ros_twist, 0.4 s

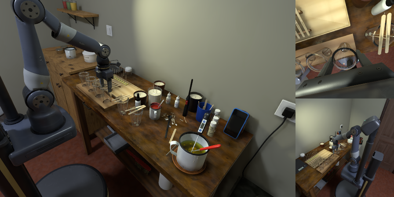R 396 -36 126, 0 0 -100, -1 -100 0, 70. Base. Camera -57 -816 618, 61 58 -54, 71 -70 4

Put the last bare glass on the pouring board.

twist: {linear: {x: 0.001, y: -0.001, z: -0.010}, angular: {x: 0.00, y: 0.00, z: 0.00}}
gripper: {position: 0.064}
cmd_vel: {linear: {x: 0.000, y: 0.000}, angular: {z: 0.000}}
